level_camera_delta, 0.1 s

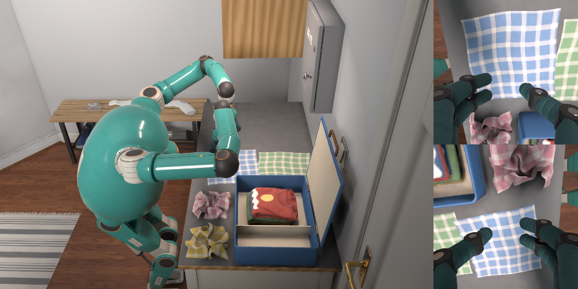R -13 1009 1283, 0 100 1, -99 0 12, 34, tips 0 -26 145, 12 25 147, -12 25 147. L 4 1008 1437, 0 100 1, 99 1 -13, 34, tips 0 26 145, 12 -25 146, -12 -25 146. Base. Camera 1187, -3 59 80, 100 4 0

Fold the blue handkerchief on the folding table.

R500500500t500500500i500500499m500499500 L500500500500500500501t500500500i500500500m500500500 B491527513
